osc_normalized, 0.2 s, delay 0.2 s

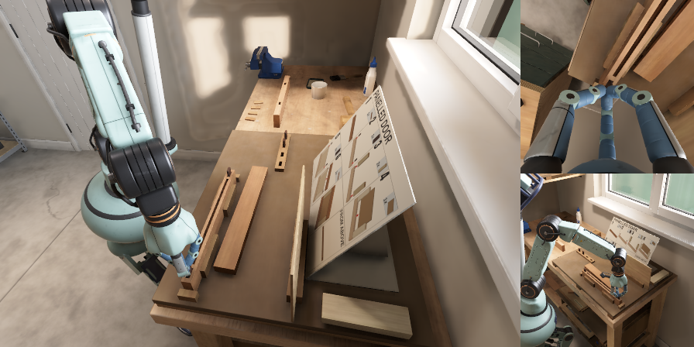R 391 -205 122, 2 0 -100, 94 33 2, 1, tips 0 -11 147, 6 3 145, -7 3 145. Base. Camera 706 -391 628, -41 64 -65, 86 50 -5

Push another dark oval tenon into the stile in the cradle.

[-0.079, 0.100, 0.119, 0.000, -0.004, -0.100, 0.02, 0.000, -0.150, 0.000, 0.137, 0.074, -0.023, -0.143, 0.075, -0.025, 0.000, 0.000, 0.000]
